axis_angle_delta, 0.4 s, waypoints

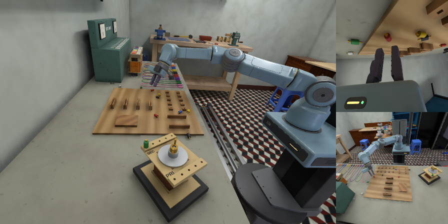R 793 -222 50, 40 42 -81, -73 68 0, 16. Base. Camera 810 618 377, -11 -85 -51, -99 7 9

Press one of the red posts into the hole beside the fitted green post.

position: 0.0 0.2 -0.9; rotation: -0.02 -0.75 -0.66 0.2
base: 0.0 0.0 0.0
